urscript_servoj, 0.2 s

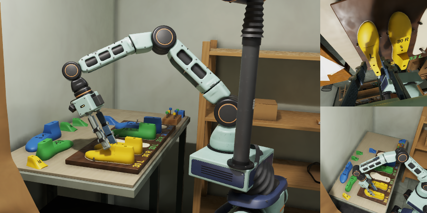R joints -18 42 31 78 -7 91 29, 359 304 103, -47 -17 -87, 34 -94 0, 47. Torso joints 243. Base. Camera -472 1195 507, 55 -81 -22, -82 -57 3
servoj([-0.3171, 0.7393, 0.5430, 1.3698, -0.1284, 1.5907, 0.5028])
rq_move(169)
set_torso([0.243])
set_base([0.000, 0.000, 0.0000])

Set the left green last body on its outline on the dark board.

servoj([-0.3381, 0.7543, 0.5327, 1.2658, -0.1489, 1.6344, 0.4970])
rq_move(150)
